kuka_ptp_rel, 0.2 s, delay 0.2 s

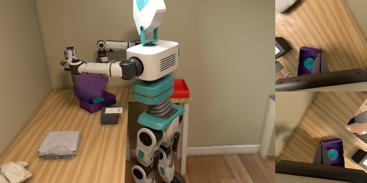R joints 85 10 -77 61 80 -99 -16, 563 -61 186, 0 0 -100, -91 41 0, 2. L joints 88 25 -82 61 85 -95 -43, 593 199 188, 0 0 -100, 98 20 0, 2. Torso joints 401. Base. Camera -810 1212 873, 58 -71 -41, -79 -62 -4

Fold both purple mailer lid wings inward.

R: PTP_REL {A1 -0.44, A2 0.12, A3 0.60, A4 1.07, A5 -0.51, A6 -0.42, A7 8.52}
R: GRIP(0.4)
L: PTP_REL {A1 -0.33, A2 0.39, A3 0.52, A4 1.38, A5 -0.35, A6 -0.28, A7 8.71}
L: GRIP(0.0)
